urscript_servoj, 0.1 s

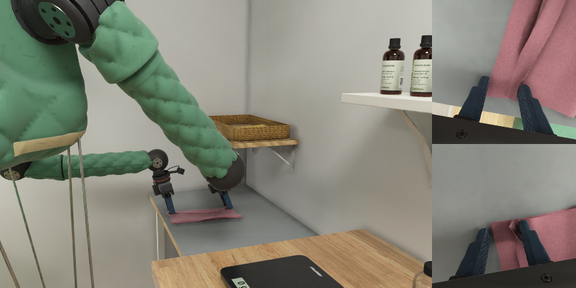R joints 42 10 -61 65 19 -80 83, 882 -12 819, 31 -21 -93, -56 -83 0, 40. L joints 19 28 -43 97 31 -78 7, 696 136 821, 20 -14 -97, -56 -83 0, 40. Torso joints 942. Base. Camera -360 -895 1360, 78 60 -18, 61 -80 0
servoj([0.7384, 0.1722, -1.0675, 1.1317, 0.3240, -1.3915, 1.4484]) # right
rq_move(163) # right
servoj([0.3370, 0.4959, -0.7578, 1.6998, 0.5480, -1.3617, 0.1267]) # left
rq_move(163) # left
set_torso([0.942])
set_base([0.000, 0.000, 0.0000])

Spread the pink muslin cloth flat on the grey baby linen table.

servoj([0.7377, 0.1734, -1.0675, 1.1343, 0.3242, -1.3939, 1.4485]) # right
rq_move(177) # right
servoj([0.3371, 0.4951, -0.7577, 1.6981, 0.5491, -1.3610, 0.1259]) # left
rq_move(177) # left
set_base([0.000, 0.000, 0.0001])
